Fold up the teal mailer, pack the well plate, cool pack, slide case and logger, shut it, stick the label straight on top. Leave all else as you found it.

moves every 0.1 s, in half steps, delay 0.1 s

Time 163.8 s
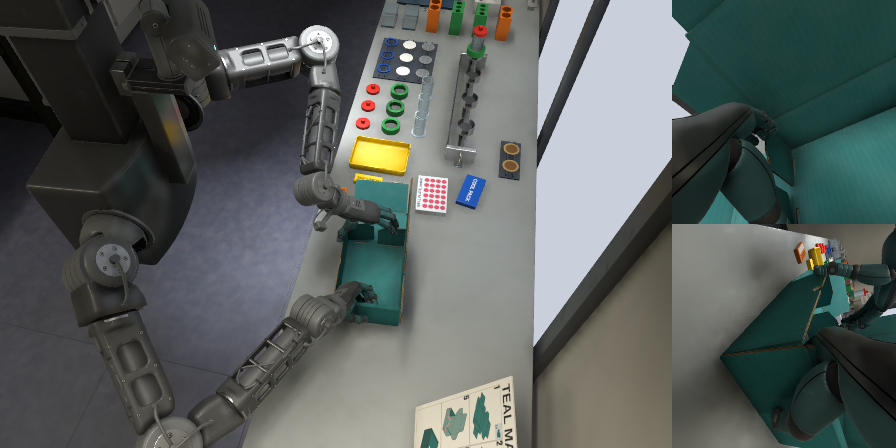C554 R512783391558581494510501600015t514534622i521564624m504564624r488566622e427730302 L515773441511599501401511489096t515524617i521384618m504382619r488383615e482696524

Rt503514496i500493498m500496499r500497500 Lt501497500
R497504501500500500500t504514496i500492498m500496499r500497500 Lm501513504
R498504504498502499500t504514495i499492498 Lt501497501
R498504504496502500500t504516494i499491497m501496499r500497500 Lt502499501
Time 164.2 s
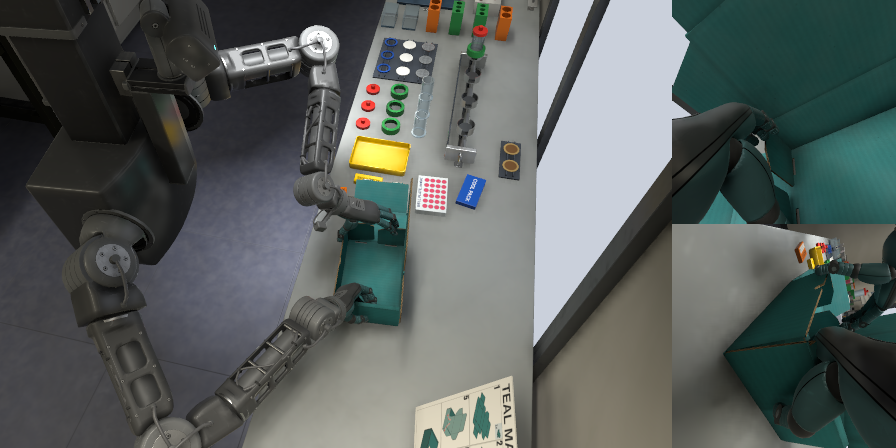C554 R512783390558581494510501599008t513538621i521561623m504561623r488563622e426729302 L515773441511599501401511489096t515522617i521384618m504382619r488383615e482696524

R498504504497502501500t505516494i499490497m501495499 Lt503499501
R498504504497502501500t505517494i500490497 Lt502499501m500514505
Rt505519493i500489497m500495499r500498500
R498506504497502501500t506520492i500488496m500494498 Lm500514505
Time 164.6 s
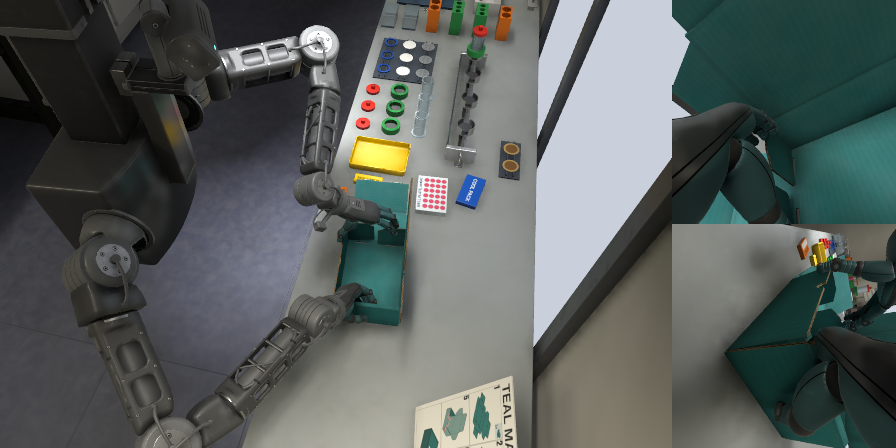C554 R512783390558581491512503599005t513539621i521559623m505559623r488560622e426730303 L515773441511599501401511490096t516523617i521384618m504382618r488383615e482696524

Rt506522490i499487495m500493497r500498500 Lt501498501
Rt506524490i499486495m500492497r500498500 Lm500515505
Rt506525489r500498500
R499506502t507526488i499486494m500492496r501494498
Rt507527487i499485494m500491496r501494497
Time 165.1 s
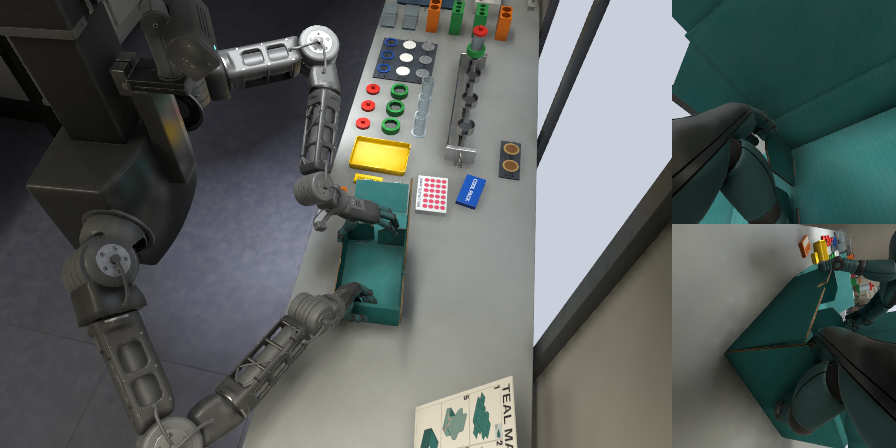C554 R511783390558581489513504599004t513539622i521558624m504558624r488558622e427730303 L515773441511599501401511490096t515523617i521384618m504382619r488383615e482696524

R499510502t506523490i500488495m500493496r500495498
R499514502497502501500t506518493i500492497m501494497r500497499 Lm501516505
R501520503t506514495i500494498m501496498
R501524503497504501500t506512497i500496499 Lt501497501
R499528502495504502500t505510497i500497499m500498499r500499499 Lm500516505
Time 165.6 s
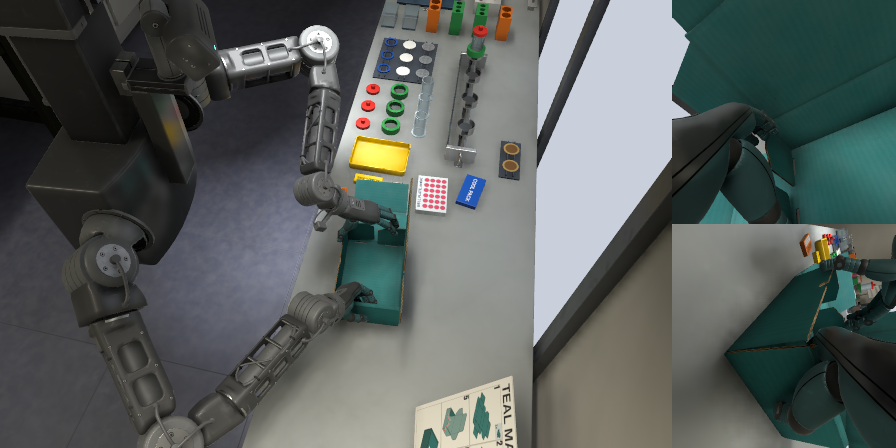C554 R512784391558580488513505599004t514538623i520557624m504557623r487557622e427731303 L515773441511599501401511490096t515523617i521384618m504382619r488383615e482696524

R497526501t504510497i500498499m500499500r500499500
R497524501496502503500t503509497i500499500
R497526501r500501500
R497528501497504501500t502509497m500500501r500499499 Lm500516505
